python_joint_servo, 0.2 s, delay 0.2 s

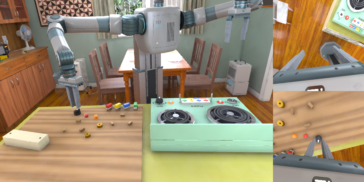R joints 76 114 -101 115 -95 66 56, 236 -668 65, 0 0 -100, -81 -59 0, 28. L joints 109 54 -86 125 -70 99 -107, 459 261 330, 0 0 -100, 0 -100 0, 128. Torso joints 779. Base. Camera 1165 -752 507, -82 40 -40, 46 89 -5
right.servo_j([1.334, 1.992, -1.767, 2.013, -1.664, 1.157, 0.972])
right.gripper.move(0.028)
left.servo_j([1.902, 0.951, -1.507, 2.188, -1.218, 1.727, -1.870])
left.gripper.move(0.128)
torso.move(0.779)
base.move(0.000, 0.000, 0.000)

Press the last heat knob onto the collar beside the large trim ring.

right.servo_j([1.319, 1.963, -1.840, 1.994, -1.699, 1.069, 1.001])
